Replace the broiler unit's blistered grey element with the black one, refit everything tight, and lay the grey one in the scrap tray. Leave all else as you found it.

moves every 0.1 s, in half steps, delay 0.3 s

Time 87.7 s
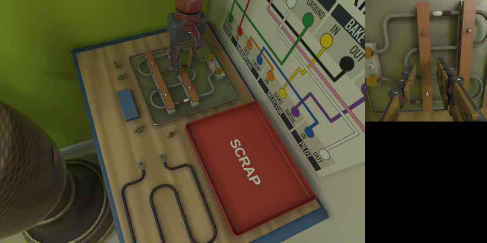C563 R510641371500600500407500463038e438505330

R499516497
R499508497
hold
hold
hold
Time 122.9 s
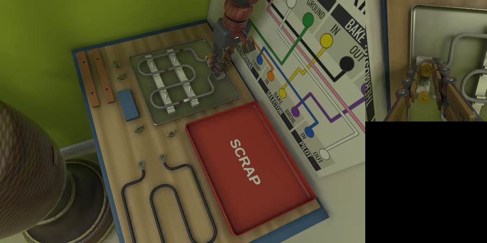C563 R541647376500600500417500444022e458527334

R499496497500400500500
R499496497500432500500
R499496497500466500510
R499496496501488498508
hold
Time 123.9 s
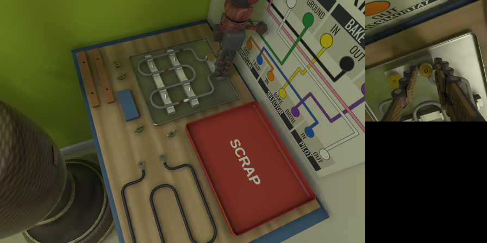C563 R541647375500600501506500400032e458527333

R496468499500508500500
R499472497500548500500
R499490497500592500500
R499506497500614500500
R499512497502618501500
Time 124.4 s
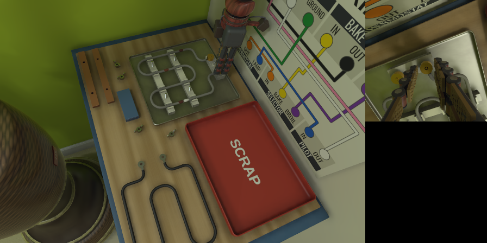C563 R541643376500600500499500400030e457525333

R499516497502618501500
R499514497500618500500
R497508497500618500500
R497500497500610500487
R497496497500574500500
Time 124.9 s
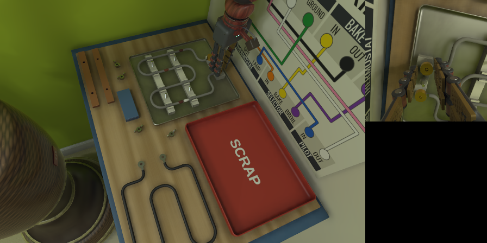C563 R541646376500600500413500451030e457526333

R499494497500536500500
R501496498503512499500
hold
R497498497500500500500
hold
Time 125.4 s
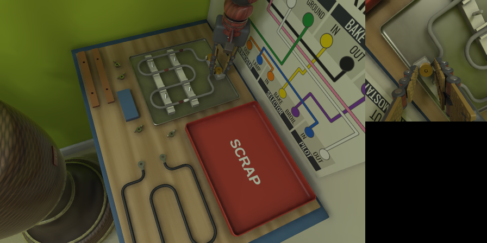C563 R541647376500600500402500518030e458527334

hold
R498496499500500500493
R499496497500500500504
hold
hold
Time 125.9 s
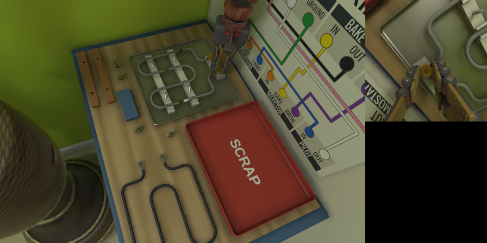C563 R541647375500600500402500518022e458527334

R499496497500450500500
R499496497500402500500
R499496497500384500500
R499496497500382500500
R499496497500382500500
R499496497500382500500
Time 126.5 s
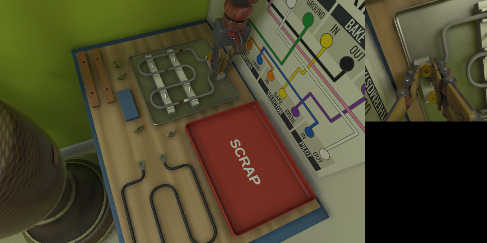C563 R541647376500600500404500472022e458527334

R499496497500382500500
R499496497500390500500
R499496497501426498500
R499496497501464498510
R499496497500488500508
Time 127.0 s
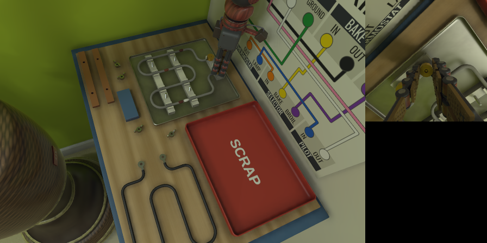C563 R541647376499600500481500402022e458527334

hold
hold
R497496497
hold
R497494497
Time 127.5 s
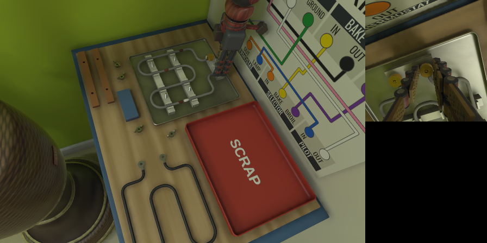C563 R541647376499600500506500400028e458527334

R499480497
R499468497500508500500
R498474499501548498500
R496490499500592500500
R497504497500614500500
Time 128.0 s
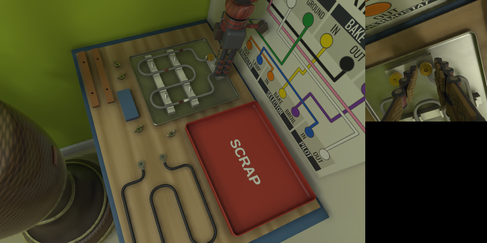C563 R541645376500600500505500400030e457526333

R499512497500618500500
R499516497502618501500
R499514497503618499500
R499506496500618500500
R497498497500610500487
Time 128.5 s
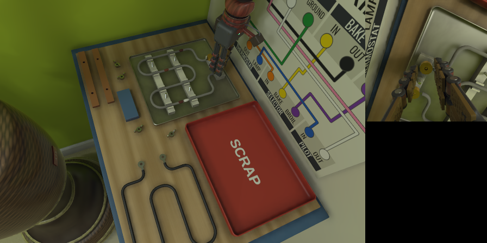C563 R541645376500600500425500434030e457526333

R499496497500574500500
R497496497500534500500
R499496497500512500500
hold
hold
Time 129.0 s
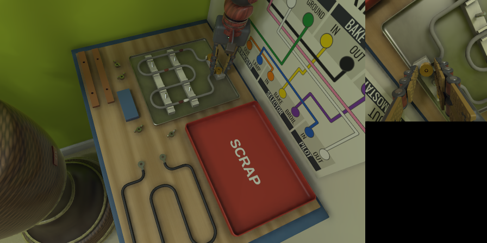C563 R541647376500600500401500516028e458527334

hold
R499496497500500500493
R499496497500500500504
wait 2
R499496497500450500500
R499496497500402500500
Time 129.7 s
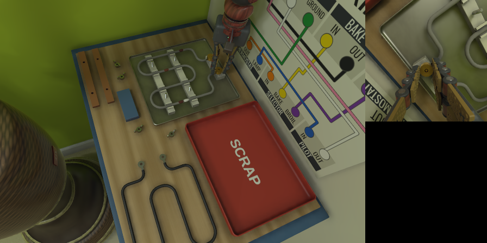C563 R541647376500600499402500519022e458527334

R497496497500384500500
R497496497500382500500
R499496497500382500500
R499496497500382500500
R499496497500382500500
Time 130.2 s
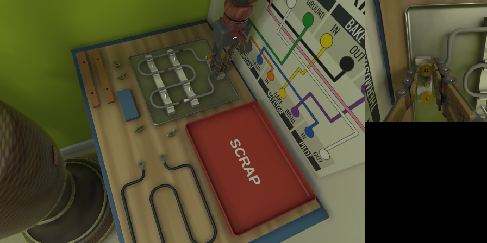C563 R541647376500600500418500443022e458527334

R499496497500390500500
R499496497500426500500
R499496497500464500510
R499496497500488500508
hold
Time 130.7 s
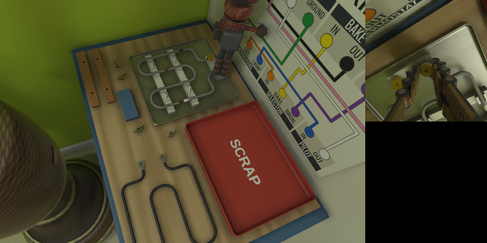C563 R541647376500600500497500400022e458527334

hold
hold
hold
R497494497
R497482497
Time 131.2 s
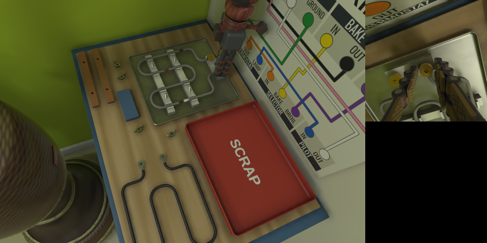C563 R541647376499600500506500400030e458527334

R497470497501508498500
R499472497501548498500
R499488497500592500500
R499506497502614501500
R499514497502618501500
R499514497500618500500
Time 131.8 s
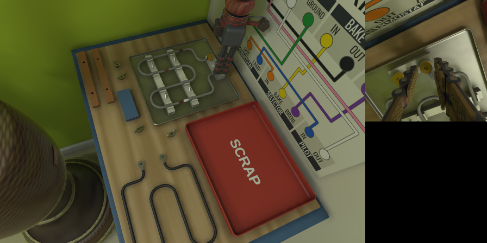C563 R541643376500600500491500400030e456524333

R499512497500618500500
R496506499500618500500
R497500497502610501487
R499496497502574501500
R499496496500534500500
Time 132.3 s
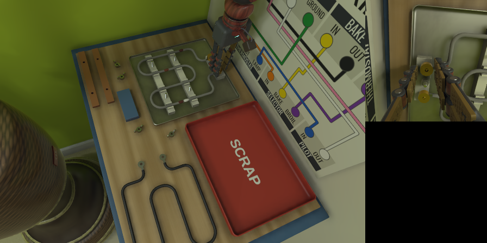C563 R541646376500600500408500461030e457526334

R499496497500512500500
hold
hold
hold
R497496497500500500493
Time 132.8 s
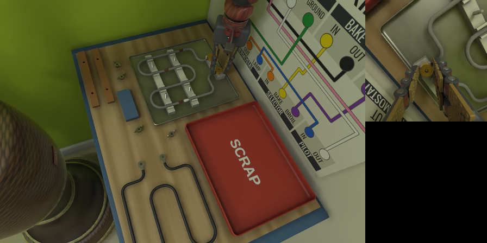C563 R541647376500600500402500518023e458527334

R497496497500500500504
hold
hold
hold
R497496497500450500500
R499496497500402500500
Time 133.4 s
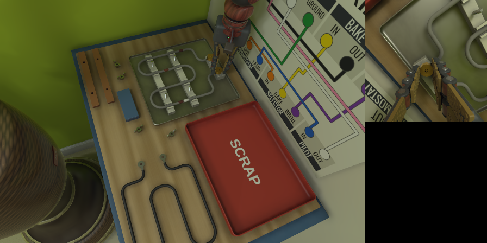C563 R541647376500600500402500519022e458527334

R499496497500384500500
R497496497500382500500
R497496497500382500500
R497496497498382499500
R499496497499382497500
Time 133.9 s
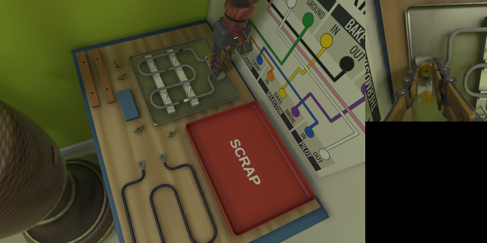C563 R541647376500600500412500452022e458527334

R499496497500390500500
R499496496500426500500
R499496496500464500510
R499496496500488500508
hold
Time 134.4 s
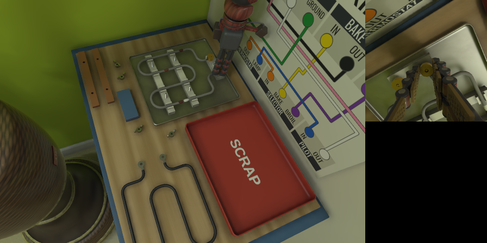C563 R541647376499600500497500400022e458527334

hold
hold
hold
R498494499
R498482499
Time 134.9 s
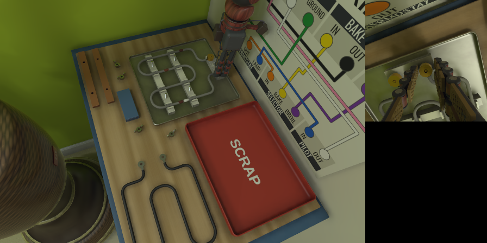C563 R541647375499600500506500400031e458527334

R498470499501508498500
R497474497501548498500
R497488497500592500500
R499504497502614501500
R501512498502618501500
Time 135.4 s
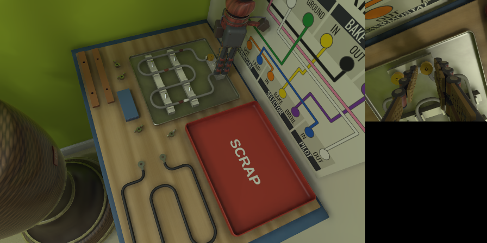C563 R541643376500600500491500400030e456524333

R499516497500618500500
R497514497500618500500
R497506497500618500500
R497498497502610501487
R499496497503574499500
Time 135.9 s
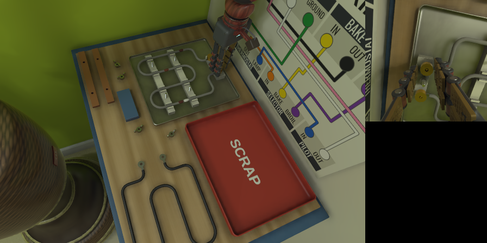C563 R541646376500600500413500451030e457526334

R499496497500536500500
hold
R499496497500502500500
hold
hold
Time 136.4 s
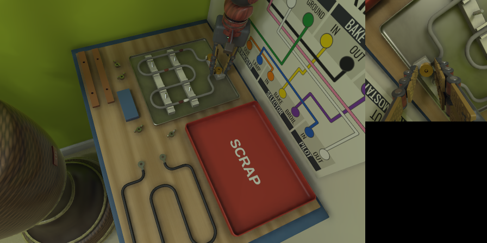C563 R541647376500600500402500518030e457527334

hold
R499496497500500500493
hold
hold
R499496497500450500500
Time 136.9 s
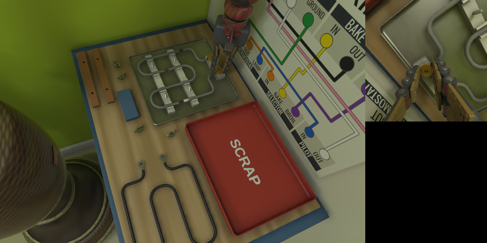C563 R541647376500600500402500518022e458527334

R499496497500402500500
R499496497500384500500
R499496497500384500500
R499496497500382500500
R499496497500382500500
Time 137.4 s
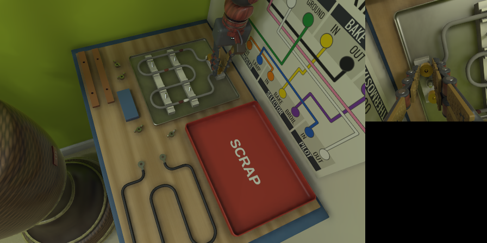C563 R541647376500600500404500472022e458527334

R499496497499382497500
R499496497499390497500
R499496497500426500500
R499496497500464500510
R499496497500488500508
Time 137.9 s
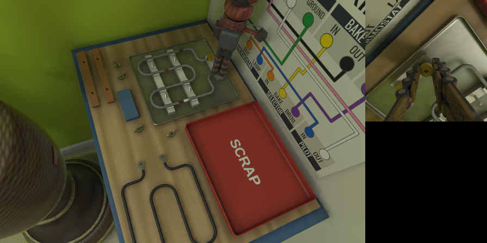C563 R541647376500600500481500402022e458527334

hold
hold
hold
hold
R497494497
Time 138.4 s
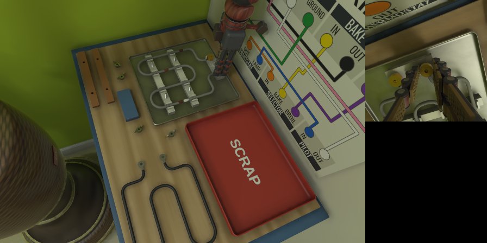C563 R541647376500600500506500400027e458527334

R497482497
R497470497500508500500
R499474497500548500500
R499490497500592500500
R499504497500614500500
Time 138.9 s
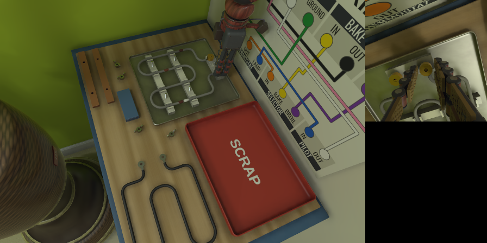C563 R541645376500600500505500400030e457526333

R499510497500618500500
R499514497503618499500
R497514497503618499500
R497506497500618500500
R499500497500610500487
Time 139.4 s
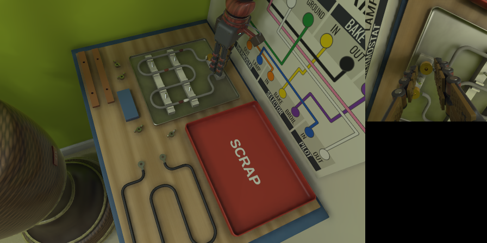C563 R541645376500600500425500434030e457526333

R498496499500574500500
R497496497500534500500
R499496497500512500500
R499496497500496500500
R499496497500456500500
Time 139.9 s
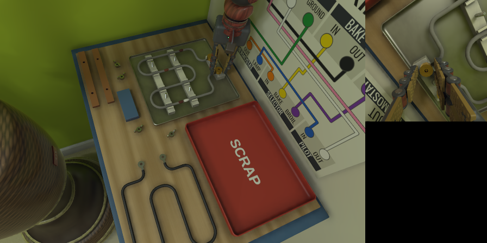C563 R541647376500600500401500517025e457527334

R499496497500416500500
R499496497500398500493
R497496497500396500504
R497496497500396500500
R499496497500396500500
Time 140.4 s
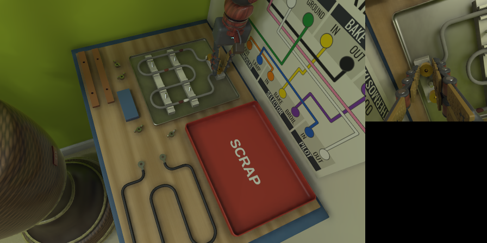C563 R541647376500600500403500477022e458527334

R499496497500394500500
R499496497500400500500
R499496497500434500500
R499496497501468498500
R499494497
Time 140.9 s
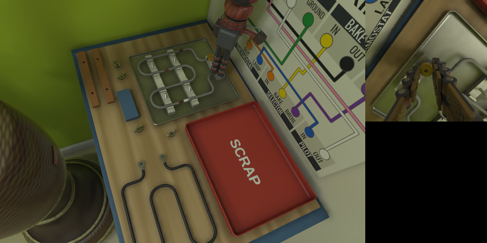C563 R541647376500600500465500406022e458527334

R499490497
R499492497500500500500
R499494497
hold
hold
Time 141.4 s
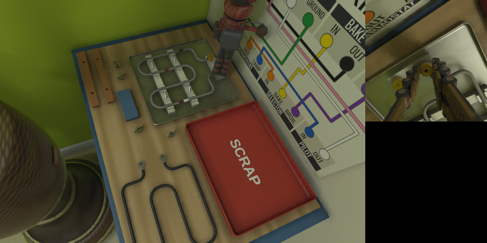C563 R541646376500600500487500401022e457526334

R499474497
R496454492500506500500
R488450473500532500500
R474464448500562500500
R467478427502586501500
R461488412502596501500
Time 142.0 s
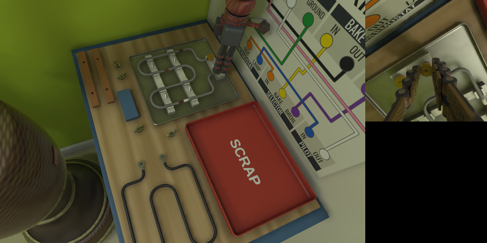C563 R541642375500600500485500401022e456524333

R459496407499600502500
R459498407499600502500
R458498409499600502500
R457496406499600502500
R459494407499602502500
